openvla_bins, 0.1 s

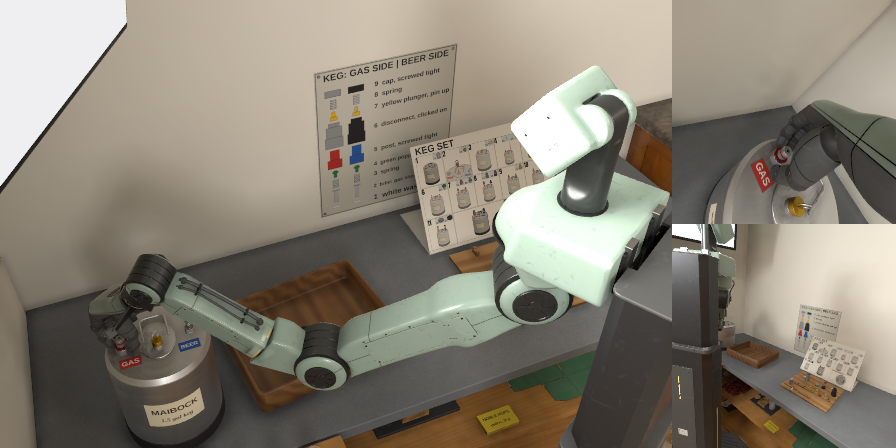R -426 237 1443, 3 77 64, -82 -35 46, 32, tips 19 30 148, 30 82 150, 8 81 150, -14 48 80. Base. Camera 2115, -3 -77 -64

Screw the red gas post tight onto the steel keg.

128 128 128 128 128 128 52 128 128 128 128 127 128 128 128 128 128 128 128 128 128 128
